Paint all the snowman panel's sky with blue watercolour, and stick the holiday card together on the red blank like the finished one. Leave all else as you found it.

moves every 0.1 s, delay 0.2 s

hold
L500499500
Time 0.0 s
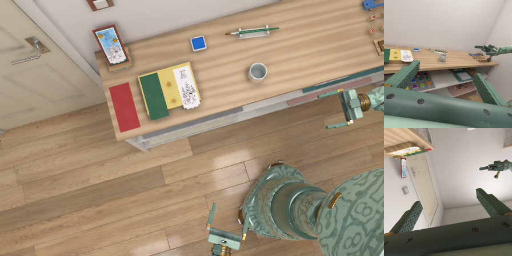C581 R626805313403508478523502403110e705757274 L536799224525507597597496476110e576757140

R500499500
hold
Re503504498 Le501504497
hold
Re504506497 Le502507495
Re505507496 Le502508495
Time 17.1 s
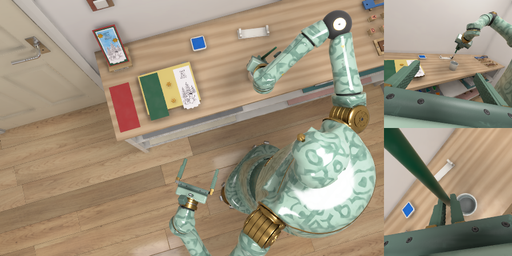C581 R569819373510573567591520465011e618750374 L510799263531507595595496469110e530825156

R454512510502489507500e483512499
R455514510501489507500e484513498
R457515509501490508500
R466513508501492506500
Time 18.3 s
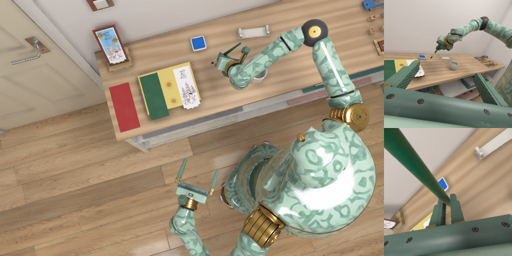C581 R533829381476569568592539493011e605761373 L510799263531507595595496469110e530825156

R485507530
R480509538
R478510541
R479510541
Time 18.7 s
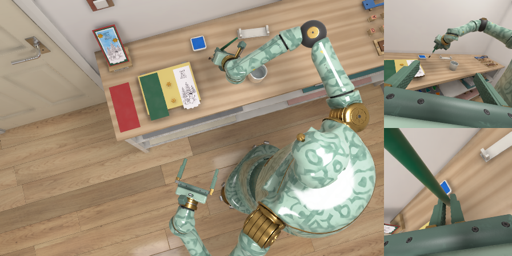C581 R529831389477569568592539492011e604764373 L510799263531507595595496469110e530825156

R481511537
R484512531
R490513519
R496513507
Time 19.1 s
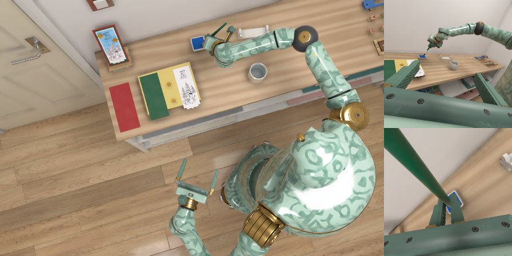C581 R519836406477569568592538492011e600772371 L510799263531507595595496469110e530825156

R501508500
R504504498
R505504499
R507503499
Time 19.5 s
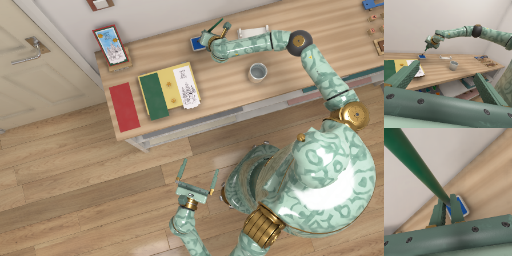C581 R517840411476568569591540493011e598777370 L510799263531507595595496469110e530825156

R508503498
R507503499
R503503500
R500503500
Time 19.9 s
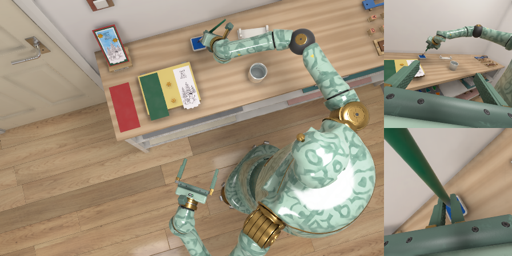C581 R519840411475568569591541493011e600776372 L510799263531507595595496469110e530825156

R497503500499500498500
R495503500
R494503500
R494504499
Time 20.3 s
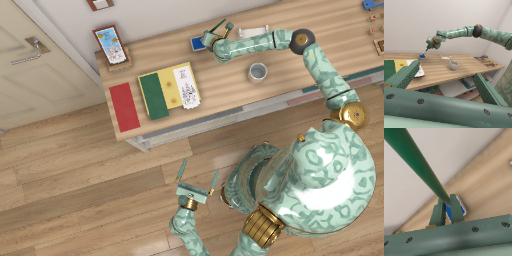C581 R519840411475569568591540493011e599776371 L510799263531507595595496469110e530825156

R498504499
R502504499
R504504499
R506504499
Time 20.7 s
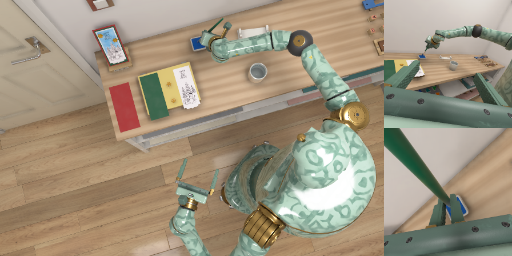C581 R517840411476569569592539493011e598776370 L510799263531507595595496469110e530825156

R507503498
R507503499
R503502499
R499502500
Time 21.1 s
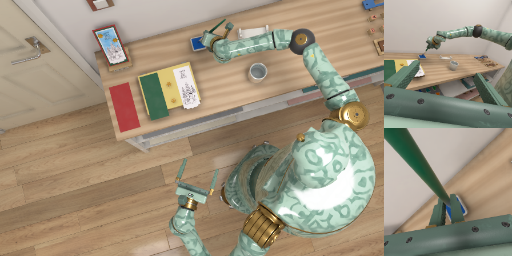C581 R519841411475568568591541493011e600776372 L510799263531507595595496469110e530825156

R496502500
R495503499
R495503500
R495504500
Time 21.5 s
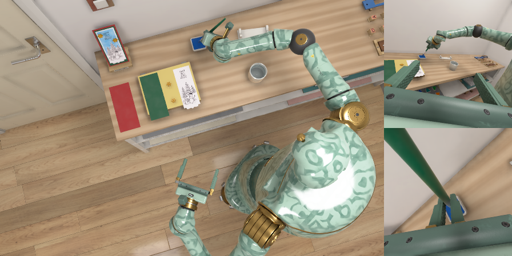C581 R519840411476569568592540493011e599776371 L510799263531507595595496469110e530825156

R498504500
R501504499
R504504499
R506503499
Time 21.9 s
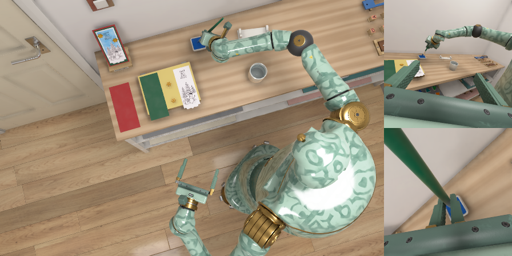C581 R517840411476569568592539493011e598776370 L510799263531507595595496469110e530825156

R507503498
R507503498
R503502499
R499502500
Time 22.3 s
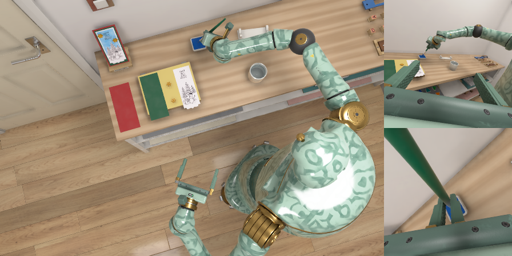C581 R519841411475568568591541493011e600776372 L510799263531507595595496469110e530825156

R496502500
R495501499
R496493500
R497482498
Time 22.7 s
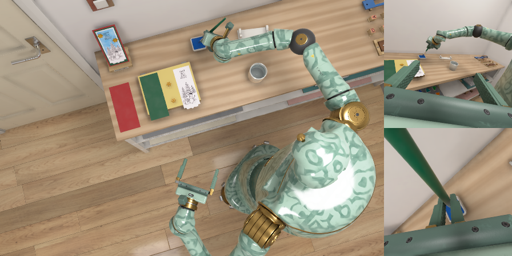C581 R519840411476569568592540493011e599776371 L510799263531507595595496469110e530825156

R496475486500497500500
R493476473500494500500
R489483464500493500500
R486490457500491500500
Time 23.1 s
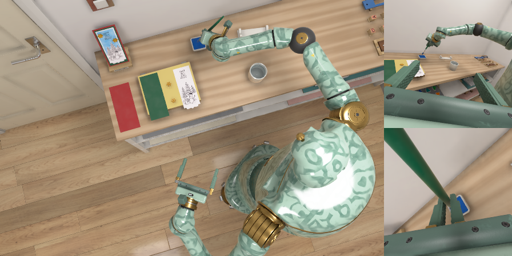C581 R517834409475569567592539494011e599772371 L510799263531507595595496469110e530825156

R485494454500490500500
R485494454500490500500
R484496453500490500500
R484497453500490500500
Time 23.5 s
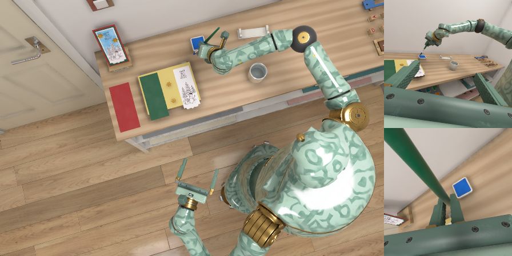C581 R511829391466569564592539507011e597767369 L510799263531507595595496469110e530825156

R485499454500490500500e482491486
R485500456499491500500
R488501465499493499500
R492501475500494500500
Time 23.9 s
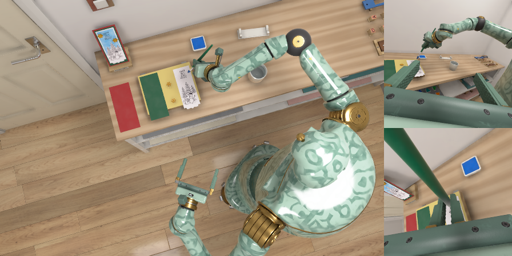C581 R504827370457569558590539521011e591763364 L510799263531507595595496469110e530825156

R497500488
hold
R500499500
R500500500
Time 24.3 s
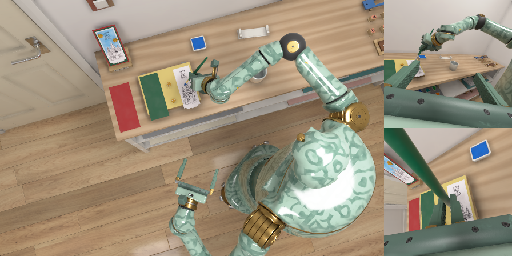C581 R501828359452569554588539528011e586763361 L510799263531507595595496469110e530825156

R500500501
R502501509
R504502517
R505504526500501500500
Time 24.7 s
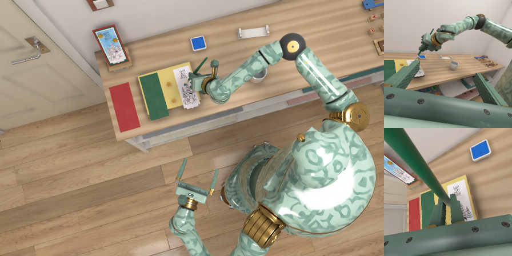C581 R501828359452569554588539528011e586763361 L510799263531507595595496469110e530825156

R506505532501501500500
R506506534
R506505534501501501500
R506507526
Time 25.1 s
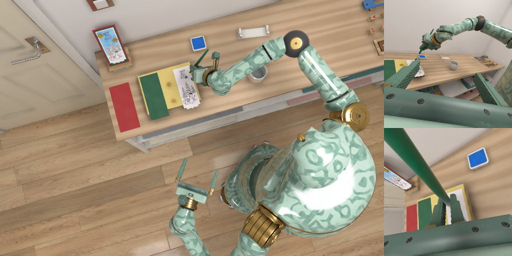C581 R502830369453569555588539527011e591765365 L510799263531507595595496469110e530825156

R504510517
R502510508
R501508503
hold
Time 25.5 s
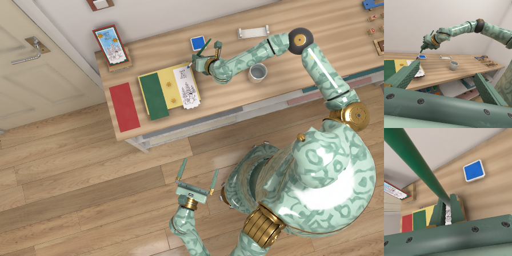C581 R504833381453568556588539527011e595768368 L510799263531507595595496469110e530825156

R500502499
R500502499500500499500
hold
hold
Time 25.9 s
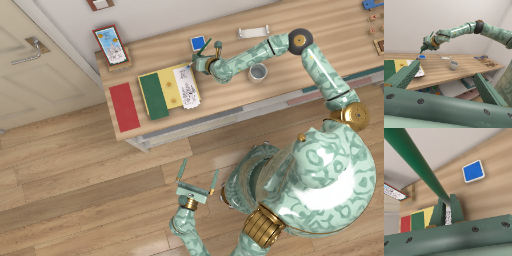C581 R504835382452568556588540527011e595769368 L510799263531507595595496469110e530825156

R500501500
R499500500
R492500498
R485501496
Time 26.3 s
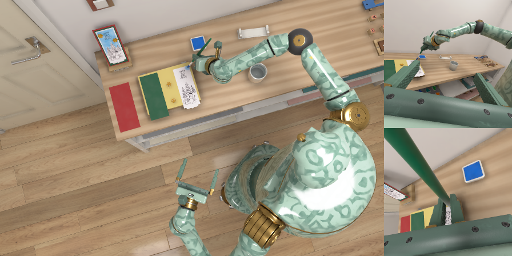C581 R504835382452568556588539527011e595769368 L510799263531507595595496469110e530825156

R483501494
R482501494
R482502495
R482501494
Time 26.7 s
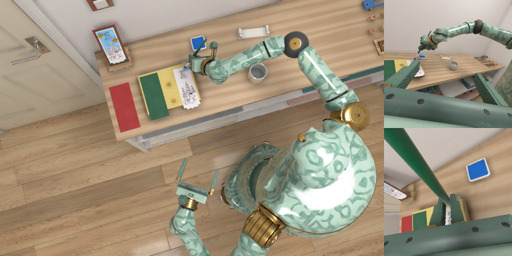C581 R500835381453568556588539527011e591770365 L510799263531507595595496469110e530825156

R482501494
R483501494
R491500489
R501500486
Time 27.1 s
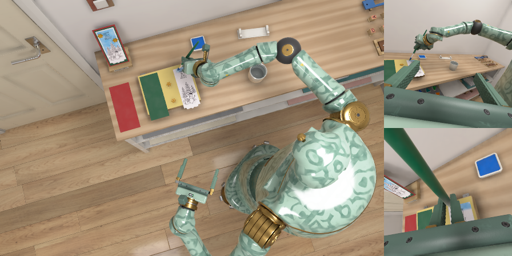C581 R492835378453568556588539527011e584772360 L510799263531507595595496469110e530825156

R510501491
R516501500
R519501505
R519501505
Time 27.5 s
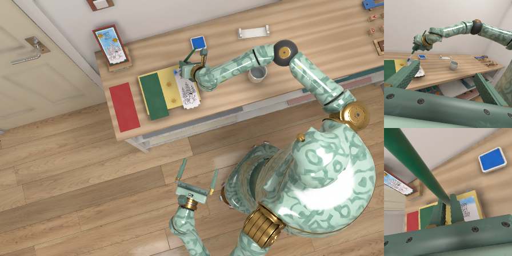C581 R491835374452567556588540527011e583772359 L510799263531507595595496469110e530825156

R519501505
R519501505
R519500506
R518500504
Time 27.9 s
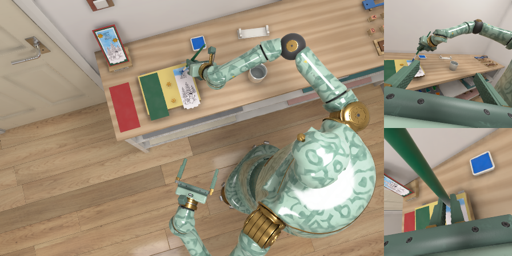C581 R499835376452567556587540527011e590770365 L510799263531507595595496469110e530825156

R513500496
R506500489
R495500488
R486501491
